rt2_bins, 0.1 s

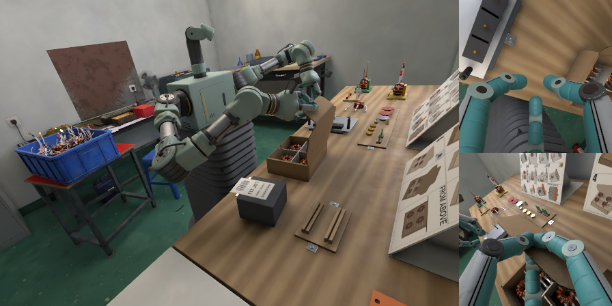R 568 4 240, 40 87 -30, 41 -46 -79, 0, tips 0 -9 146, 4 1 145, -10 1 144. L 434 289 153, 29 -21 -93, 85 -39 35, 25, tips 0 20 147, 18 -10 146, -18 -10 147. Base. Camera 874 -659 472, -67 59 -46, 71 68 -16

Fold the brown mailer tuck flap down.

0 131 128 123 130 114 127 245 128 128 128 128 128 128 128 128 128 128 128 128 128 128 128 209 128 128 128 128 128 128 128 128 128 128 128 128
